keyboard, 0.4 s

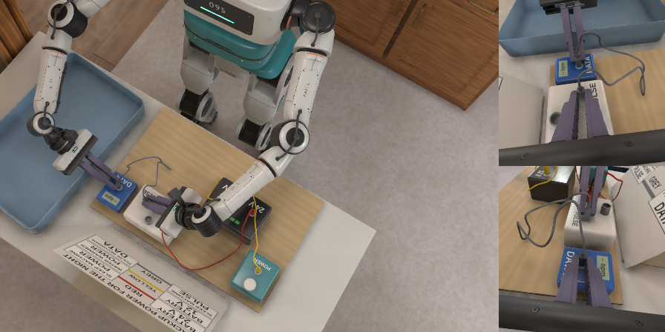R -287 1584 514, 70 57 -43, -52 0 -85, 11. L -181 1557 451, -63 67 38, 52 1 85, 11. Base. Camera 2467, 6 94 34, 100 -6 0

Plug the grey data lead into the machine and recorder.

R> r7 w1 z13 L> f1 z13
